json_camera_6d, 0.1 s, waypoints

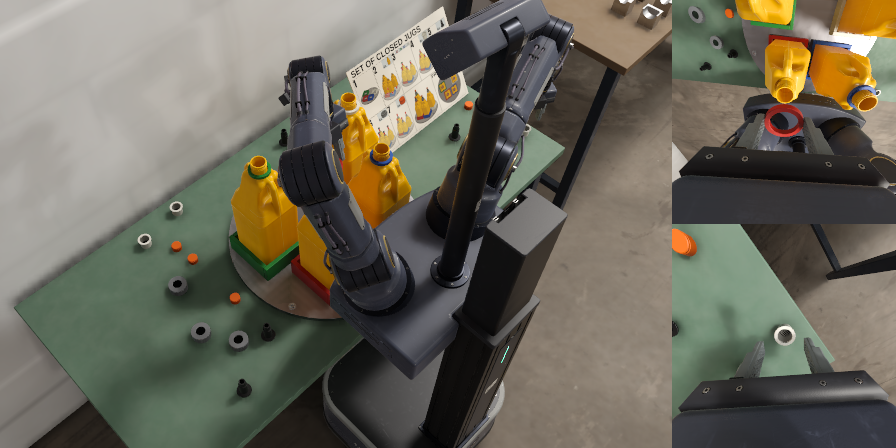R 585 -325 2150, 0 59 81, 98 -17 12, 56. L -14 -133 1535, 17 71 68, 70 -58 42, 54. Base. Camera 1620, 0 -58 -81
{"right": {"position": [0.585, -0.325, 2.150], "rotation": [-0.212, -0.791, 0.573, 0.977, -0.174, 0.121], "gripper": 0.056}, "left": {"position": [-0.014, -0.133, 1.535], "rotation": [-0.693, -0.405, 0.596, 0.699, -0.578, 0.420], "gripper": 0.054}, "base": [0.000, 0.000, 0.000]}

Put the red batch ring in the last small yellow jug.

{"right": {"position": [0.586, -0.307, 2.176], "rotation": [-0.217, -0.791, 0.572, 0.976, -0.178, 0.125], "gripper": 0.056}, "left": {"position": [-0.014, -0.103, 1.578], "rotation": [-0.693, -0.408, 0.594, 0.700, -0.579, 0.419], "gripper": 0.044}, "base": [0.001, 0.001, -0.001]}
